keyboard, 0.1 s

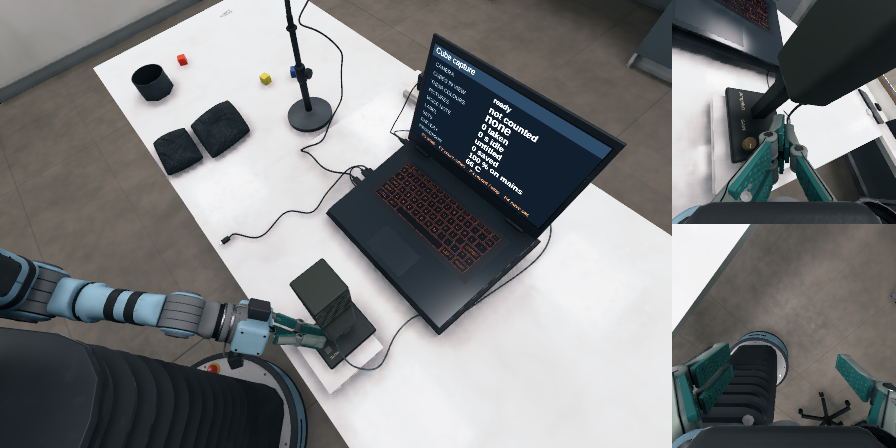R -77 594 -328, 0 100 0, -12 0 -99, 120. L -104 648 116, 86 50 -9, 27 -61 -75, 0. Camera 1495, -9 88 47, 99 10 0

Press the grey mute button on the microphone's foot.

L> d3 f7
